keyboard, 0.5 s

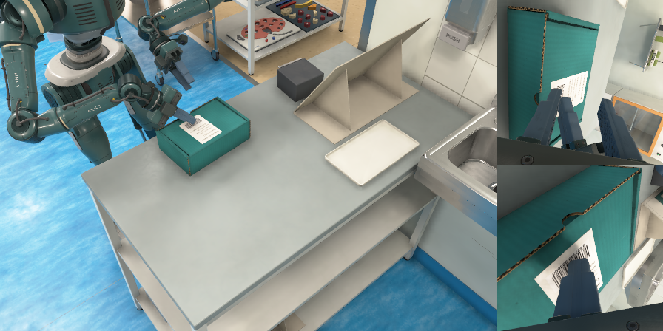R -179 937 1055, 73 67 12, 53 -67 52, 0. L -189 870 1147, 59 53 -61, 30 -85 -44, 40. Base. Camera 1888, 0 73 68, 100 1 0

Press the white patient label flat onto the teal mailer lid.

R> a40 r54 s21 z27
